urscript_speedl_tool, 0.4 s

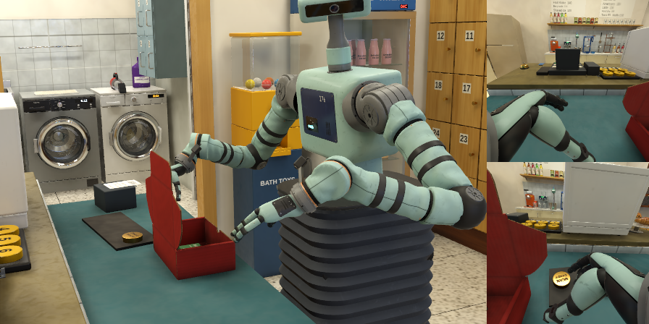R -239 469 1683, -1 76 -65, -100 0 2, 48, tips 13 -2 105, 12 81 106, 5 37 62. L 13 408 1207, -47 71 53, 75 0 67, 81, tips 13 10 103, 18 -89 104, 3 -90 105. Base. Camera 588, 0 21 98, 100 2 0

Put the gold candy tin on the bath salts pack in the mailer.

speedl(in_tool([-0.027, 0.142, 0.058, -0.44, 0.00, 0.52]), a=5) # right
rq_move(104) # right
set_thumb([0.000, 0.000, 0.000]) # right
set_index([0.000, 0.000, 0.000]) # right
set_middle([0.000, 0.000, 0.000]) # right
speedl(in_tool([-0.001, -0.001, 0.000, 0.00, 0.00, 0.00]), a=5) # left
rq_move(0) # left
set_thumb([0.000, 0.000, 0.000]) # left
set_index([0.000, 0.000, 0.000]) # left
set_middle([0.000, 0.000, 0.000]) # left
set_base([0.000, 0.000, 0.000])
